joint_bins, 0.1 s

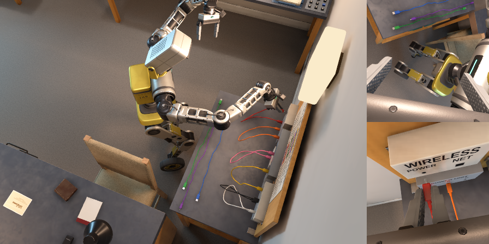R joints 97 29 -96 63 63 -76 70, 673 -270 228, 50 -31 -80, -53 -85 0, 12. L joints 106 43 -56 93 136 -107 14, 337 130 464, -20 -53 -82, -84 -34 43, 110. Torso joints 385. Base. Camera 133 -1011 1823, 0 43 -90, 98 -15 -8

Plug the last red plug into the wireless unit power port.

128 128 128 128 128 128 128 0 128 128 128 128 128 128 128 255 128 128 128 128
